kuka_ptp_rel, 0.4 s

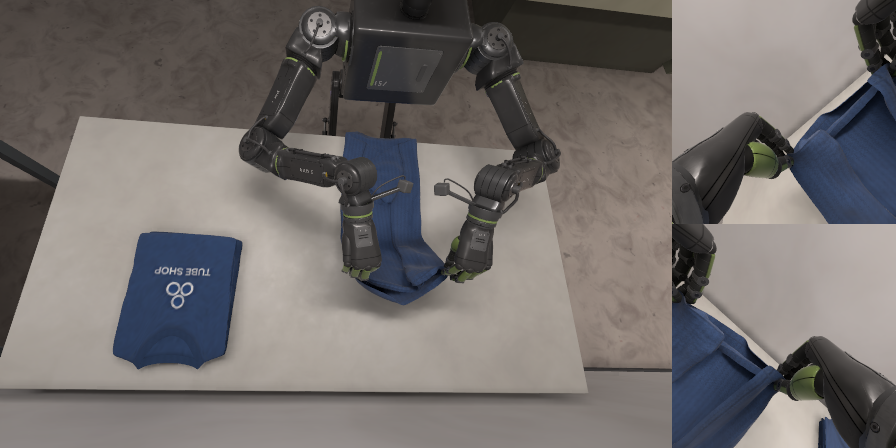R joints 68 27 -47 99 36 -85 40, 604 -104 1043, 25 5 -97, 95 17 26, 0, tips 15 38 126, 22 53 126, 4 53 128, -13 47 122, -28 49 109. L joints 73 28 -54 98 39 -83 44, 604 95 1041, 24 -4 -97, -95 17 -24, 0, tips 14 -39 125, 21 -53 126, 4 -53 126, -13 -47 122, -27 -49 110. Torso joints 385. Base. Camera 728 -237 1740, -31 9 -95, 0 100 10

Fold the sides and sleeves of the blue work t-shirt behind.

R: PTP_REL {A1 -0.08, A2 1.95, A3 1.60, A4 8.96, A5 0.50, A6 -5.51, A7 3.55}
L: PTP_REL {A1 0.29, A2 2.05, A3 1.61, A4 8.62, A5 0.44, A6 -5.31, A7 3.52}
